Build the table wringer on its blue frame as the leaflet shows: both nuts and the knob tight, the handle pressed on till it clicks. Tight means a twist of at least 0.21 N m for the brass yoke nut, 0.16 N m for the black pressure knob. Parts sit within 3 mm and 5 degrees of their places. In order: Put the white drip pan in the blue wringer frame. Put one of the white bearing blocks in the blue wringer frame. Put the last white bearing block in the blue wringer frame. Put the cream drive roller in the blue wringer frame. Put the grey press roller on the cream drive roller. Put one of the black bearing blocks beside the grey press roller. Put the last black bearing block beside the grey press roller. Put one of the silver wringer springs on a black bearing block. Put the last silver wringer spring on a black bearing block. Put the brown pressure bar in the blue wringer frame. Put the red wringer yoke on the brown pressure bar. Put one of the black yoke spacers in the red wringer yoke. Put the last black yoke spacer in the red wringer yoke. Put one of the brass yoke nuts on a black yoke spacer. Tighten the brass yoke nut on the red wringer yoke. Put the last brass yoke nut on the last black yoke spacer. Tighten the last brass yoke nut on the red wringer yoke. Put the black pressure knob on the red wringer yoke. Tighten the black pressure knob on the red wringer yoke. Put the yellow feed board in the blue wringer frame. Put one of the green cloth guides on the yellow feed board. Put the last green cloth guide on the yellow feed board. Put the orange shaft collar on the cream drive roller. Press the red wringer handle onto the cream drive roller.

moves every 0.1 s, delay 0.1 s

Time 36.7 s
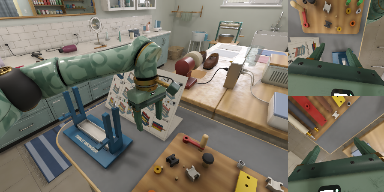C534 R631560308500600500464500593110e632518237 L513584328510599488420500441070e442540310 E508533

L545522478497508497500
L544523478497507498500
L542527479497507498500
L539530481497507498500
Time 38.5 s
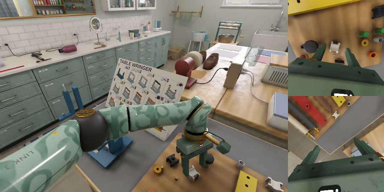C534 R631560308500600500464500593110e632518237 L546620313510597476410499457053e472560302 E508533

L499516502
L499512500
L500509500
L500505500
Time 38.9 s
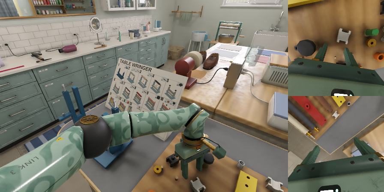C534 R631560308500600500464500593110e632518237 L546626314511597476410499457053e473563301 E508533

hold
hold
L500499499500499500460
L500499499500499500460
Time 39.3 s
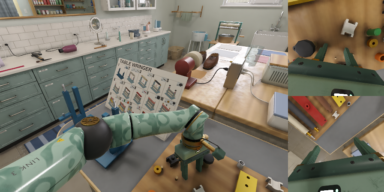C534 R631560308500600500464500593110e632518237 L546626314511597476410499456044e473564301 E508533

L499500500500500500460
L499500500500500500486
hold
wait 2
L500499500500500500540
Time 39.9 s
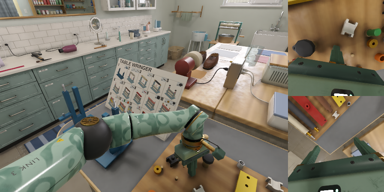C534 R631560308500600500464500593110e632518237 L546626314511597476410499456000e473564301 E508533

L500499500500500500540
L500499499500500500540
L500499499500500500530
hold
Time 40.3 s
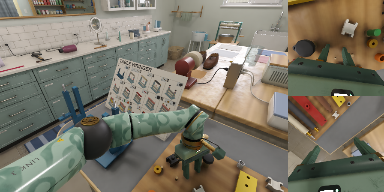C534 R631560308500600500464500593110e632518237 L546626314511597476410499456061e473564301 E508533

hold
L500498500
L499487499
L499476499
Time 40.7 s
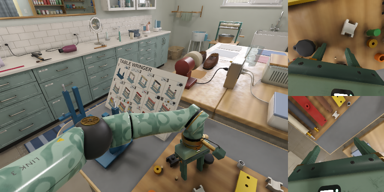C534 R631560308500600500464500593110e632518237 L546624313511597476410499456061e472562302 E508533

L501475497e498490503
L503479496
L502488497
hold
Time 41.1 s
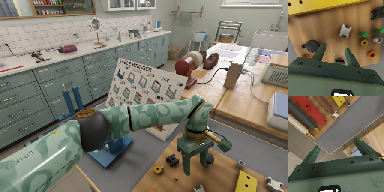C534 R631560308500600500464500593110e632518237 L546615312510597476410499456061e472558303 E508533

hold
hold
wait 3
L501499488501502499492
L502499477501503499500
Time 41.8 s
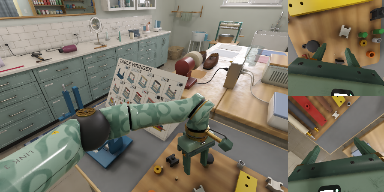C534 R631560308500600500464500593110e632518236 L547615310511597476410500457053e471559303 E508533

L502500473500503499500
L503500471500503500500
L503499474500503500500
L502499480
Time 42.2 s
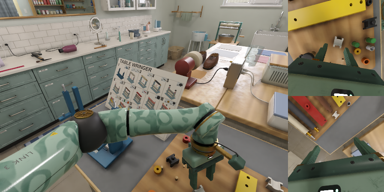C534 R631560308500600500464500593110e632518237 L548615298510597477408501462053e470560303 E508533

L501500489500501500500
hold
hold
hold
hold
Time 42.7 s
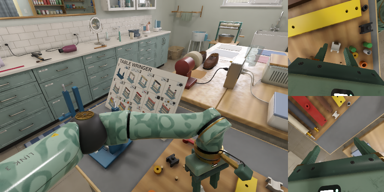C534 R631560308500600500464500593110e632518237 L548615296510597477407501462053e470561303 E508533

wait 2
L498509502
L497518504499500500500
L497520503
L498517501
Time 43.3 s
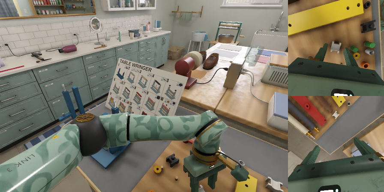C534 R631560308500600500464500593110e632518237 L548620297510596476407500462053e470564302 E508533

L499513500
L500510499
L500505500
L500501500
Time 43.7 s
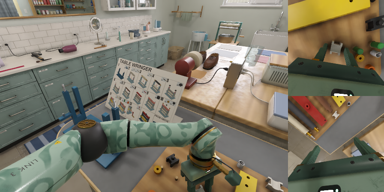C534 R631560308500600500464500593110e632518237 L547626297510596475407500462053e470567301 E508533

hold
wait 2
L500500499500500500460
L500500499500500500460
L499499500500500500465
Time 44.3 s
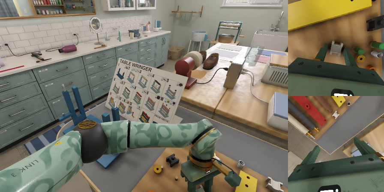C534 R631560308500600500464500593110e632518237 L547626297510596476407500462030e470567301 E508533

L499499500
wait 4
L500500499
hold
hold
L500485499500497500500
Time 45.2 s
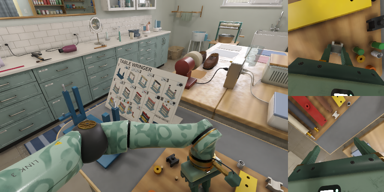C534 R631560308500600500464500593110e632518237 L547626297510596476407500462030e470567301 E508533

L500469499500494500500
L500458500500490500500
L499451502500486500500
L498448504500484500500e492480507
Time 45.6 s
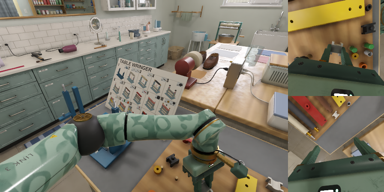C534 R631560308500600500464500593110e632518237 L547612297513597477413500451030e467559304 E508533

L496449506499483500500e492479506
L493450511499483500500e490476506
L489452516500483500500
L484458523500483500500
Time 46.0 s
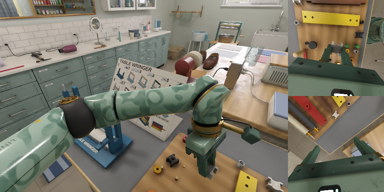C534 R631560308500600500464500593110e632518237 L545589301519596481428501430030e463548307 E508533

L480463529500483500500
L476472534500483500500
L473480538500484501500
L470487540500484501500
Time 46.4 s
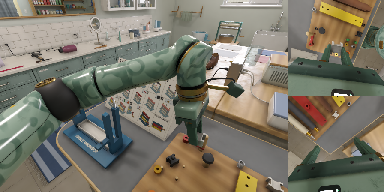C534 R631560308500600500464500593110e632518237 L536574315523596487449500414030e453541309 E508533

L468492540500483500500
L465494538500483500500
L462495536500483500500
L460495533500483500500
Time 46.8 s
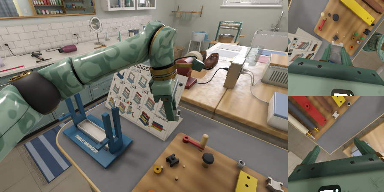C534 R631560308500600500464500593110e632518236 L521571333526596492473500404030e441539310 E508533

L458495531500483501500
L456495529501483501500
L455495526501483501500
L453494524500484500500
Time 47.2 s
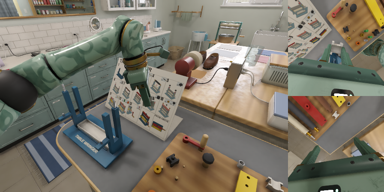C534 R631560308500600500464500593110e632518236 L502569347527596500499500400030e428538308 E508533

L453494522500483500500
L452495520500483501500
L451495519500483501500
L451495519500483500500
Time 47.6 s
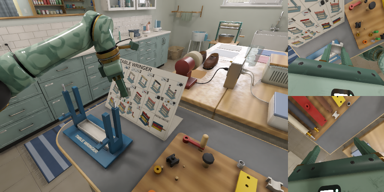C534 R631560308500600500464500593110e632518236 L481566357526596506525500403030e416537305 E508533

L451494518500483500500
L451494517500483501500
L450495516500483501500
L450495516500484500500
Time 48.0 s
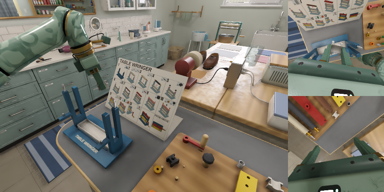C534 R631560308500600500464500593110e632518236 L459564365523597513550499413030e407535301 E508533

L450495517500484500500
L450495517500483501500
L451497516501483501500
L457506514501484501500
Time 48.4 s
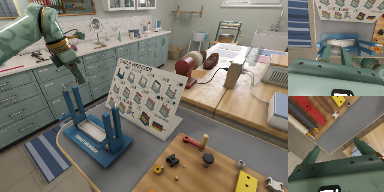C534 R631560308500600500464500593110e632518236 L436562373519597518570499429030e403534298 E508533

L466516511500486501500
L481522506500492501500
L494521501
L500512499
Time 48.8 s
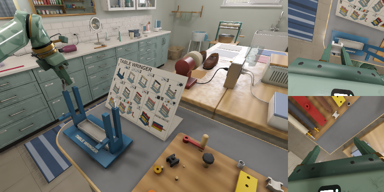C534 R631560308500600500464500593110e632518236 L424570377515597520581500441030e401538297 E508533

hold
hold
L500500500
hold
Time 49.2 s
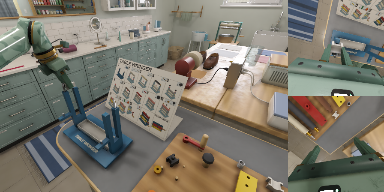C534 R631560308500600500464500593110e632518237 L424572377515597521581500441030e401538297 E508533

hold
hold
L500500499501500499500
L500502499
L499503499501500499500
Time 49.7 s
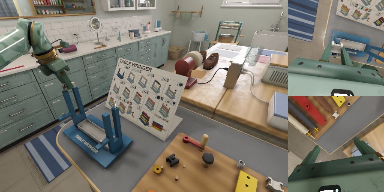C534 R631560308500600500464500593110e632518237 L424572377516596521581499441030e400539297 E508533

L499503499
L500504499
L501504499
L500503500
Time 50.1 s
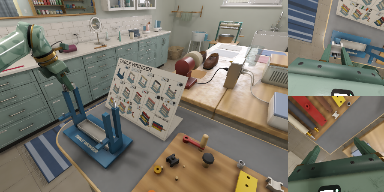C534 R631560308500600500464500593110e632518237 L424574377517596522581499441030e399540297 E508533

L500504500
L500503500
hold
hold
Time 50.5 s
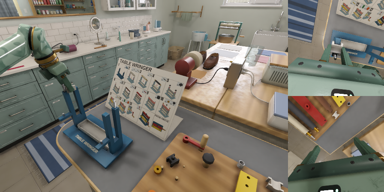C534 R631560308500600500464500593110e632518237 L424576377517596522581499441030e399541297 E508533

L500500500501500500508
L500503499
L500507499
L500509499501500498500
L500508499503500497500
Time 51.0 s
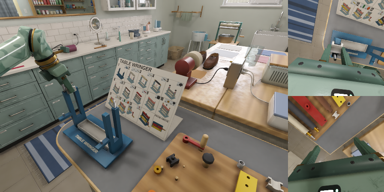C534 R631560308500600500464500593110e632518236 L424578377517596523581500441031e397543296 E508533

L500506500507500495500
L500504500511500492500
L501504500512500491500
L500503500512500492500
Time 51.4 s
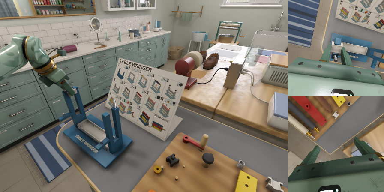C534 R631560308500600500464500593110e632518237 L424580377526590535581499441031e390550289 E508533

L500501500512500492500
L500502500512500491500
L500503501512500491500
L500503500511500491500
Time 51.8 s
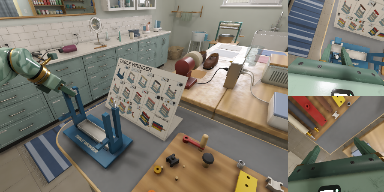C534 R631560308500600500464500593110e632518237 L424581377537578551581500441031e383556281 E508533

L501502500511500491500
L501504500511500493500
L501509501
L502518502499500500500
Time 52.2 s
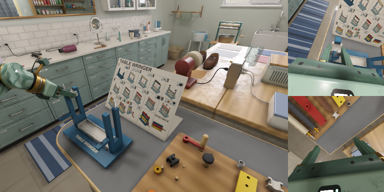C534 R631560308500600500464500593110e632518237 L425582378545564562581500441031e380561275 E508533

L502528502
L503535503499500501500
L503538503
L504537503
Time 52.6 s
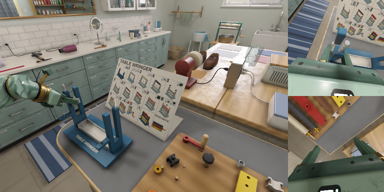C534 R631560308500600500464500593110e632518237 L425595379544566561581499442031e381566276 E508533

L504531503
L503525503499500501500
L503519502
L503514502
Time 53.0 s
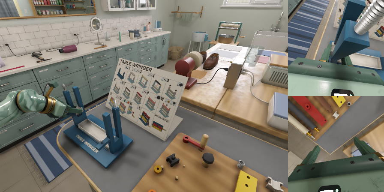C534 R631560308500600500464500593110e632518237 L425606379544565562581500442031e382570275 E508533

L502511501498501501500
L502509500498501500500
hold
hold
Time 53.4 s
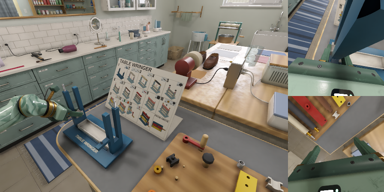C534 R631560308500600500464500593110e632518237 L425610379545565562581500441031e383571274 E508533

L500500500500500500500
hold
hold
hold
